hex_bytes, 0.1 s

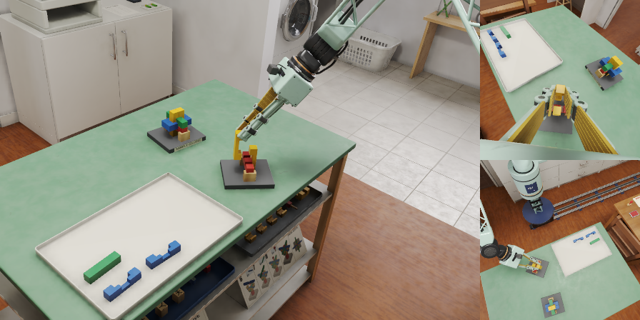R 80 714 1193, -57 82 -8, -14 0 99, 23. Camera 890, 5 57 82, 100 -9 0

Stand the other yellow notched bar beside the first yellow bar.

7BE80085F800800800EBB
